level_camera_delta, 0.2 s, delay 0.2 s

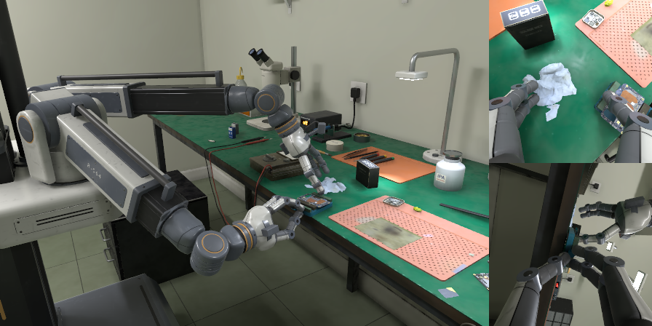R 103 396 757, 76 0 65, -20 -95 24, 0, tips 0 -9 145, 12 10 147, -12 5 145. L 182 372 884, 52 85 -10, -23 3 -97, 98, tips 0 58 145, 12 -56 147, -12 -56 147. Camera 409, -1 34 94, 100 4 0

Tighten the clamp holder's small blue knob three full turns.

R500506501584501573500t500510496i500492497m500497499 L500505500502500500499t500499500i500499500m500499500
